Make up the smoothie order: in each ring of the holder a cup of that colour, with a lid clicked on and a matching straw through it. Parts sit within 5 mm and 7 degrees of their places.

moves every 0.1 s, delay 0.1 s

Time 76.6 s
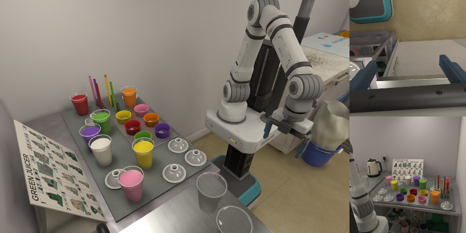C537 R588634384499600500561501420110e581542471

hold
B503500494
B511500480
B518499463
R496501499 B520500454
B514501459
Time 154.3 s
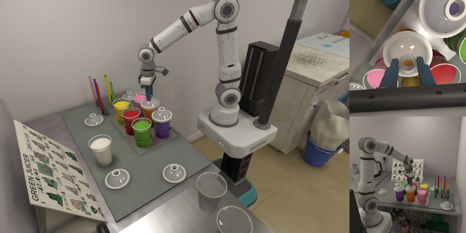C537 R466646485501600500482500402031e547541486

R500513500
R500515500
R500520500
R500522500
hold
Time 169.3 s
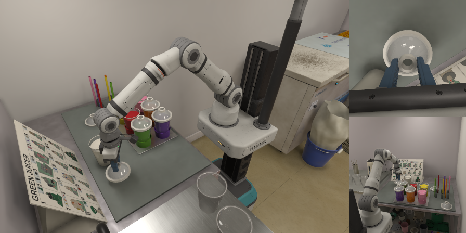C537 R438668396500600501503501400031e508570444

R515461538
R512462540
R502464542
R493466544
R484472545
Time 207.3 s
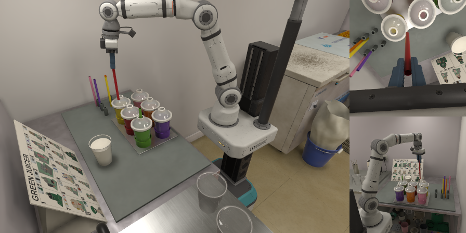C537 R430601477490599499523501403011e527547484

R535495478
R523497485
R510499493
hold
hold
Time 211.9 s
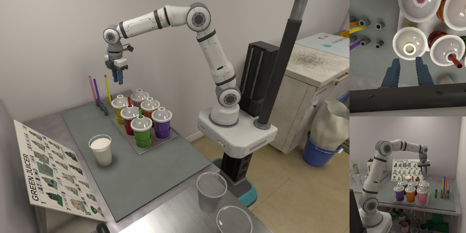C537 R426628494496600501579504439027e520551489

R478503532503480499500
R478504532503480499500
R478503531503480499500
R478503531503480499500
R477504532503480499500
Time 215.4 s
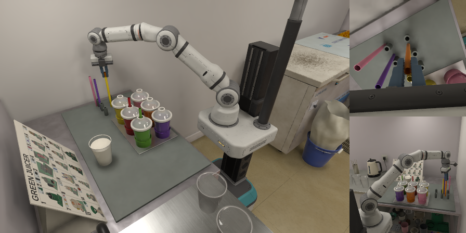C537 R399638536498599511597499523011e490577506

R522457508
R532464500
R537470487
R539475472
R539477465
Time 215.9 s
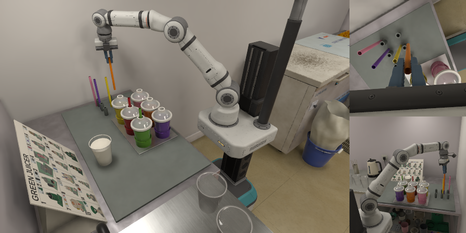C537 R411618535498599511597499523011e501565504

R540478463500500500500
R540478463
R542478465
R542479465
R543480465
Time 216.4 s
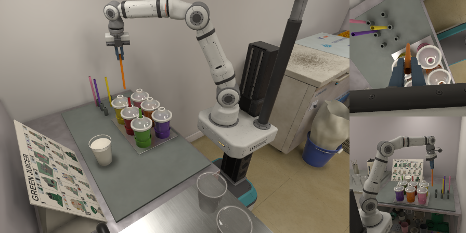C537 R430606517497599511597500523011e524549494

R543483464
R543487463
R543492462
R543496463500500500500
R542500466
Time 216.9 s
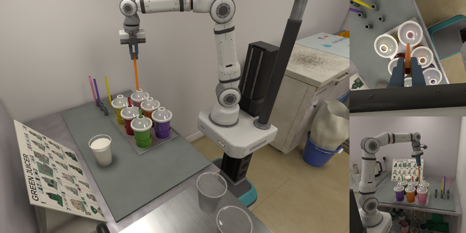C537 R452599497497599511597500523011e546541487

R533501474
R522501483
R510501492
hold
hold
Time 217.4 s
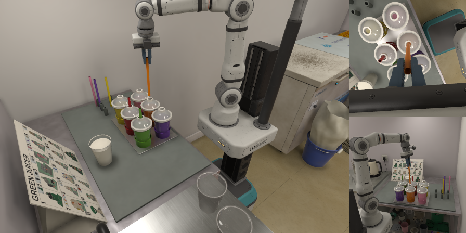C537 R466599485497599512597500523011e561540486

hold
hold
hold
R499500500
hold
hold
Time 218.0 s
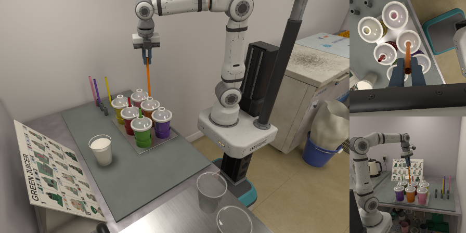C537 R466599485497599511597500523011e560540486

hold
R500505500
R500512500
R500520500
R500527500
R500537500
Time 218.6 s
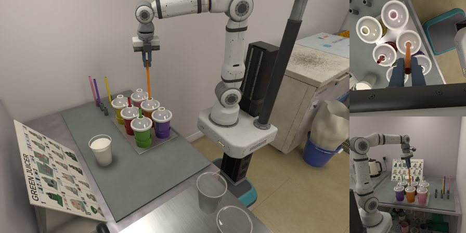C537 R466603485497599511597500523011e560540486

R500546500
R500552500
R500554500
R500551500
R500545500
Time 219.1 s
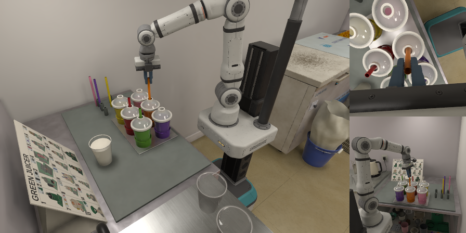C537 R466627485498599511597500523011e556540486

R501534500
R500524500
R500512500
hold
hold
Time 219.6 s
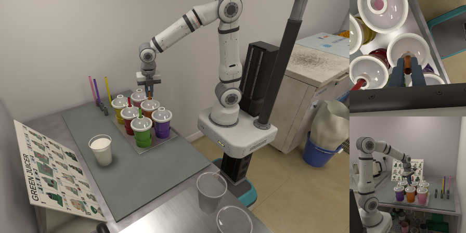C537 R466642485497599511597500523011e550541485

hold
R500502500500500499516
hold
hold
hold
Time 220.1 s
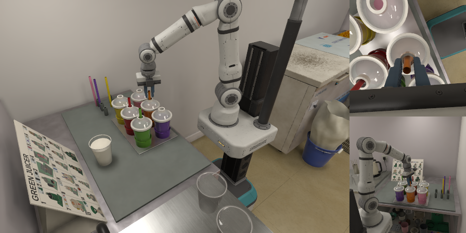C537 R466643485498599511597499523024e549541485

hold
R500499500
hold
hold
hold
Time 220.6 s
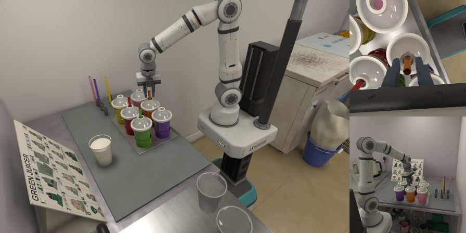C537 R466643485498599511597499523027e549541485

hold
hold
hold
hold
R500492500
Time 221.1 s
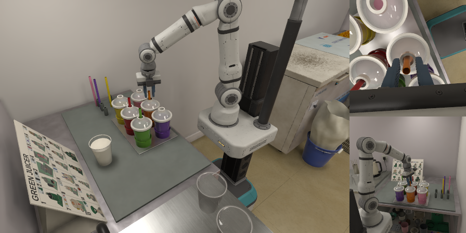C537 R466643485498599511597499523027e549541485

R500483500
R499472501
R496467503
R485471509499500500500
R474479516498499500500
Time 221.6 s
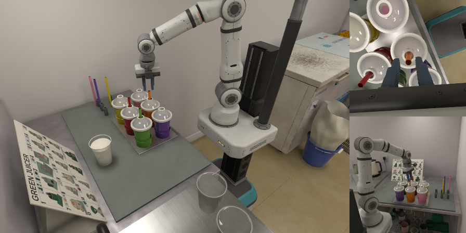C537 R465631486498599511597500523027e553540486

R462489523498500499500
R457495528498500499500
R454500529
R453502529498500500500
R453503529498500500500
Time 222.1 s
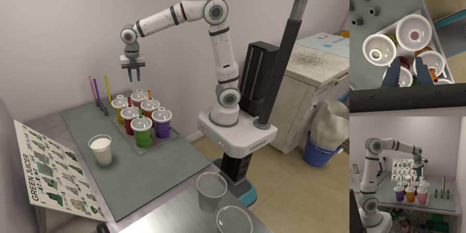C537 R445627499499600508597499523027e538543488

R454504530498500500500
R454505529
R454505529499500500500
R454505529498500500500
R454506529498500500500
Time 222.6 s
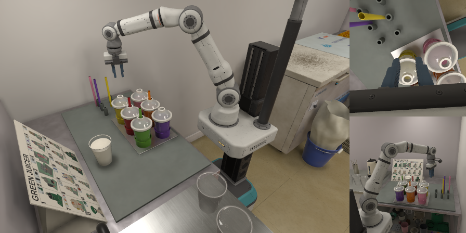C537 R422629515500600504597499523027e515554495

R455506528498500500500
R458506526
R468505521499500500500
R480503514
R491501506
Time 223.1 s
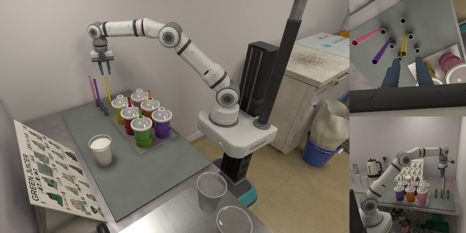C537 R402632528501600501597499523027e493572504

hold
hold
R500499500
R500500500
R500506500
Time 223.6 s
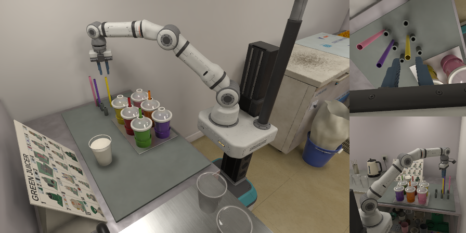C537 R401633529501600501597499523027e491575505

R500513500500500500497
R500519500
R500521501
R500520500499500500497
R500517500
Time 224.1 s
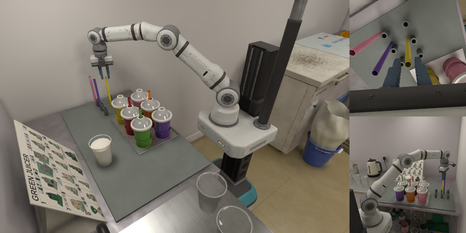C537 R401640529501600501597499523021e491576505

R500512500500500500497
R500507500
R500503500500500500497
hold
R500499500500500500497
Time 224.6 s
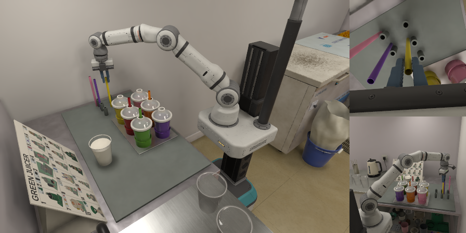C537 R401645529501600500597499523015e490576505

R501499500
R501499500500500500497
hold
R500499500
R500493500
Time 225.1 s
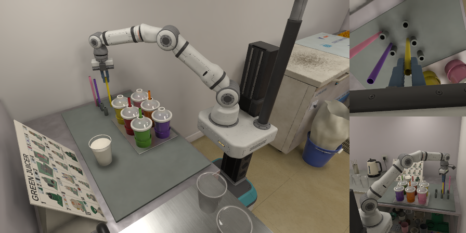C537 R401645529501600500597499523011e490576505

R500483500
R500468500
R501456498
R506452492
R512454484
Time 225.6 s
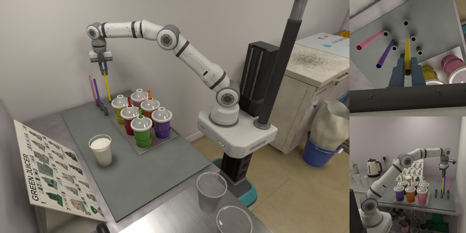C537 R401631528501600500597499523011e491575505

R518458476
R522462470
R526466466500500500500
R527468464
R528470463
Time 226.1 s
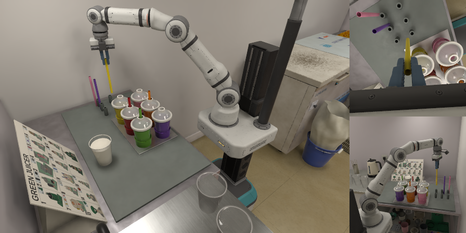C537 R411611514500600501597500523011e501564498

R528473463
R529478462
R528483463
R522489471
R514495480
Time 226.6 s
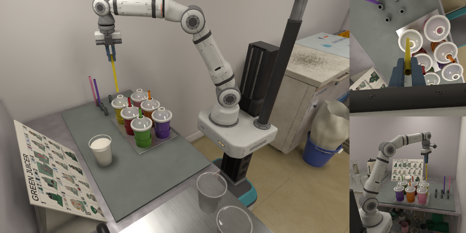C537 R425600495500600501597500523011e516553490

R506499491
R502500497
hold
hold
R500505501
R500512502
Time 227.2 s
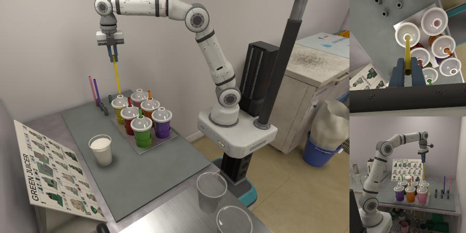C537 R427599491500600501597500523011e520551488

R500520502
R500526501
R500537501
R500546501
R500552500
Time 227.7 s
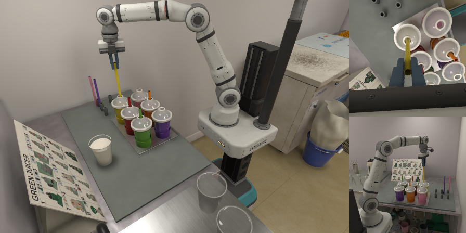C537 R427610492500600501597500523011e520550488

R500553500
R500551500
R500546500
R500534500
R500523500
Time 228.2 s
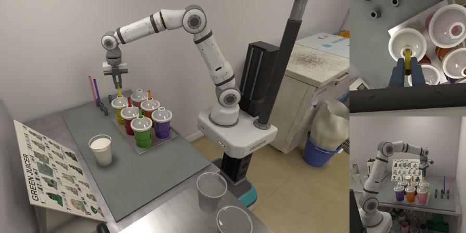C537 R427636492500600501597499523011e517552488

R500512500
hold
hold
R500501500
R500502500
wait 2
R499502500500500500516
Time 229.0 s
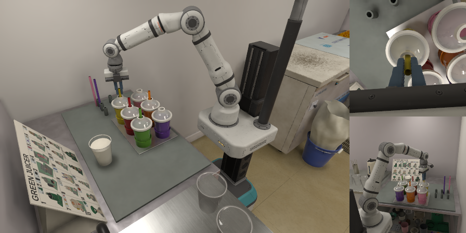C537 R427643492500600501597500523011e515553488

hold
hold
R500501500
hold
hold
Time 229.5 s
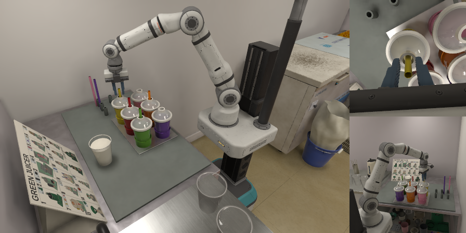C537 R427643492500600501597500523027e515554488

R500500500
hold
hold
hold
R500491500
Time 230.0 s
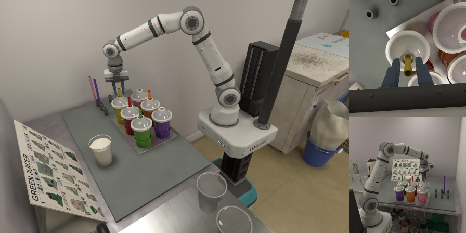C537 R427643492500600501597500523027e515553488

R500482500
R499473500499504501500
R499471501499508501500
R495475503498513502500
R492481506497517503500
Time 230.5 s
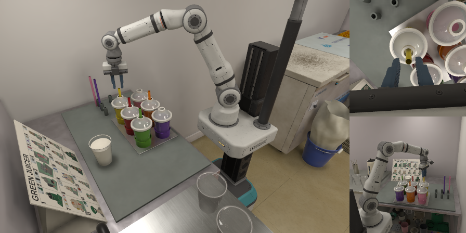C537 R427633492499600500599501516027e517552488

R488487509496519503500
R486491510496520503500
R483494511497519503500
R482496512497519503500
R482497512497519503500
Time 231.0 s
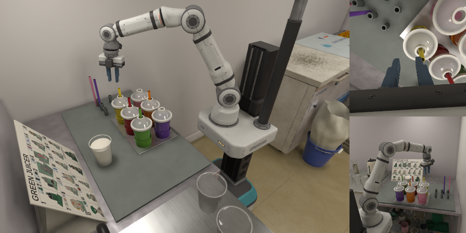C537 R420627497492600495598507483027e516553491

R482498513497520503500
R482499513497520503500
R481501513496519503500
R480501514496519503500
R480501514497519503500
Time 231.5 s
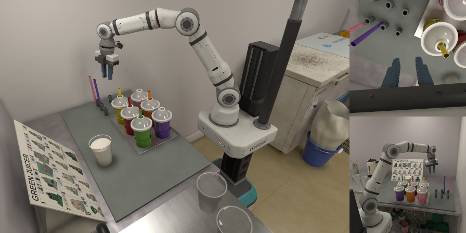C537 R411627504485599493586509450027e511556494

R480501514497519504500
R481502514497519504500
R481503515497520503500
R480503515497520503500
R480503514497519503500
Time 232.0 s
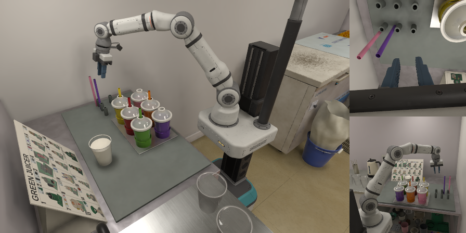C537 R401628511478597495563510423027e506560497

R480502515497519503500
R481503515497519503500
R480504515496520504500
R481503515496520504500
R481503515497519503500
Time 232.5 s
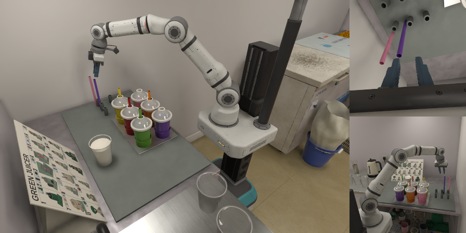C537 R391629519470595498533508406027e499566500

R480503515497519503500
R480504515497519503500
R481503516497519504500
R482503515497519504500
R483503513497517503500
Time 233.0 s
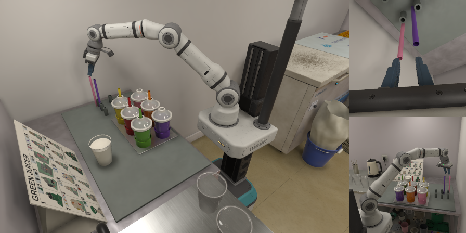C537 R381631527465594504499504400027e493573503

R486503511498514502500
R492502507499509501500
R497501503
hold
hold
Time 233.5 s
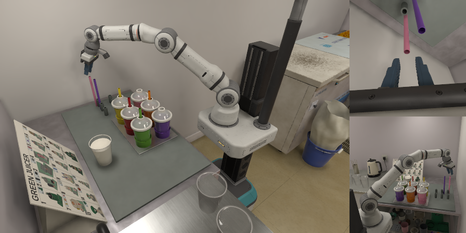C537 R377632531464593508481501402027e488579504

R500506500
R500513500500500501497
R500519500500500500496
R500521500
R500521500
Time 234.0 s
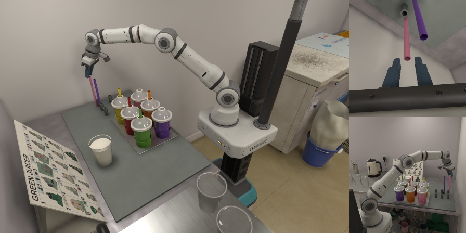C537 R376638531464593508482501402023e488579504

R501518500500500500497
R501512500
R500506500500500500497
hold
R500501500500500500497
